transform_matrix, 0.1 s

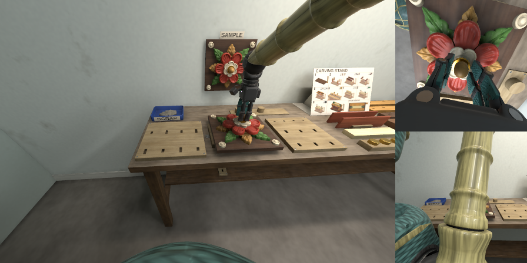R 736 -19 83, 0 -1 -100, 97 26 0, 40. Camera 133 26 406, 76 24 -60, 30 -96 0
matrix: -0.260 0.966 0.001 0.736 0.966 0.260 -0.008 -0.019 -0.008 -0.001 -1.000 0.083; gripper: 0.040

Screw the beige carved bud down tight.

matrix: -0.669 0.743 -0.006 0.736 0.743 0.669 -0.007 -0.019 -0.001 -0.009 -1.000 0.082
